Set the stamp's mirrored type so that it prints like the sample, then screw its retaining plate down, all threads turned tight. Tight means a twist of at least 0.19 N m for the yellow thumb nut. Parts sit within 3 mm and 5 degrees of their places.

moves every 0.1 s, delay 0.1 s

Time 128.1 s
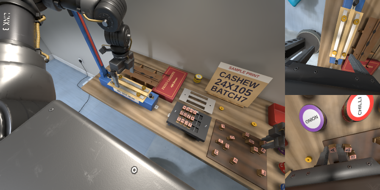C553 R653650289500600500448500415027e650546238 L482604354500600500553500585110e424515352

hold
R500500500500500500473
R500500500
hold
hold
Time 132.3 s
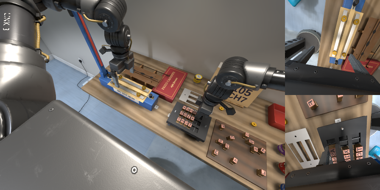C553 R577637321500600500448500415019e615542281 L482604354500600500553500585110e424515352

R500504499
R500503500
R500502500
hold
hold
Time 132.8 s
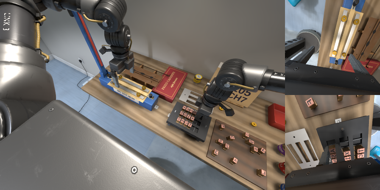C553 R577638321500600500448500415019e615543281 L482604354500600500553500585110e424515352

hold
R500500500500500500510
R500500500500500500508
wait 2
R500496499
R500489499
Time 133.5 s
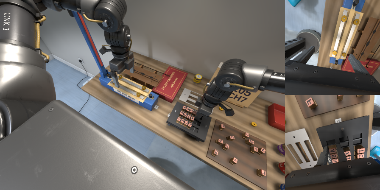C553 R577637321500600500448500415027e615543281 L482604354500600500553500585110e424515352

R505484497
R513482492
R525486485500502500500
R537496478500504500500e530492475
R543505474500506500500
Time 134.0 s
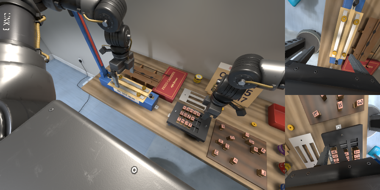C553 R587631315500600501445501416027e624537274 L482604354500600500553500585110e424515352

R545508473499506500500
R544509474499506500500
R544510474500506500500
R543510473500506500500
R544510473500506500500e525503465
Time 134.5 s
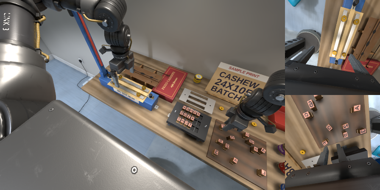C553 R610636302500600500436500423027e640540256 L482604354500600500553500585110e424515352

R544510474500506500500
R544510474500506500500
R544510473500506500500
R543510473500505500500
R541509475500505500500
